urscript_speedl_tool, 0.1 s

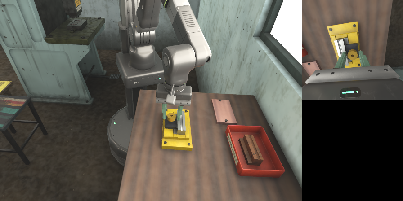R 75 497 504, 0 100 0, -99 0 13, 40. Camera 568, 0 65 76, 100 0 0

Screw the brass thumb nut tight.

speedl(in_tool([0.000, 0.000, 0.000, 0.00, 0.00, 0.00]), a=5)
rq_move(163)
